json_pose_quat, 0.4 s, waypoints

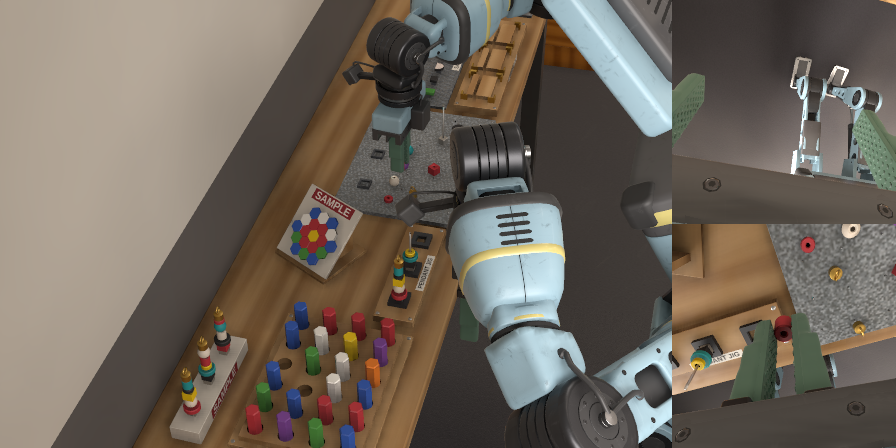R 566 -112 948, 0 0 -100, -9 -100 0, 13. L 355 293 1093, 0 0 -100, 0 -100 0, 110. Base. Camera 187 1230 2040, 26 -71 -66, -95 -30 -5
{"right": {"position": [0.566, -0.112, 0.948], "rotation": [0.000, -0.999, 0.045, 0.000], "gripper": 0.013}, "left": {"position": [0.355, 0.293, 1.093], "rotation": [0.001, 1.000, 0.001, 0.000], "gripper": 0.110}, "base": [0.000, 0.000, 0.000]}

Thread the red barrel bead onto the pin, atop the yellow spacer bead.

{"right": {"position": [0.530, -0.018, 0.961], "rotation": [0.002, -1.000, 0.003, 0.002], "gripper": 0.009}}
